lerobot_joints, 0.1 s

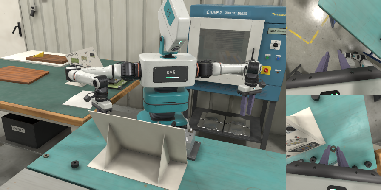R joints 123 91 -117 128 -88 96 -85, 315 -394 978, 0 -1 -100, -86 -52 1, 25. L joints 104 92 -88 126 -81 103 -128, 309 399 1028, 0 0 -100, 28 -96 0, 36. Torso joints 386. Base. Camera 1473 -348 1622, -92 13 -37, 14 99 1
{"right_j1.pos": 123.4, "right_j2.pos": 91.5, "right_j3.pos": -117.4, "right_j4.pos": 127.7, "right_j5.pos": -87.6, "right_j6.pos": 95.7, "right_j7.pos": -84.6, "right_grip.pos": 20, "left_j1.pos": 104.2, "left_j2.pos": 91.7, "left_j3.pos": -87.8, "left_j4.pos": 126.2, "left_j5.pos": -80.9, "left_j6.pos": 103.3, "left_j7.pos": -128.1, "left_grip.pos": 28, "t1.pos": 386.0, "forward.pos": 0.0, "left.pos": 0.0, "turn_left.pos": 0.0}

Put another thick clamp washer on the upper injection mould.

{"right_j1.pos": 122.0, "right_j2.pos": 81.9, "right_j3.pos": -115.5, "right_j4.pos": 130.1, "right_j5.pos": -82.7, "right_j6.pos": 92.2, "right_j7.pos": -73.6, "right_grip.pos": 12, "left_j1.pos": 104.2, "left_j2.pos": 91.7, "left_j3.pos": -87.8, "left_j4.pos": 126.2, "left_j5.pos": -80.8, "left_j6.pos": 103.3, "left_j7.pos": -128.2, "left_grip.pos": 28, "t1.pos": 386.1, "forward.pos": 0.0, "left.pos": 0.0, "turn_left.pos": 0.0}
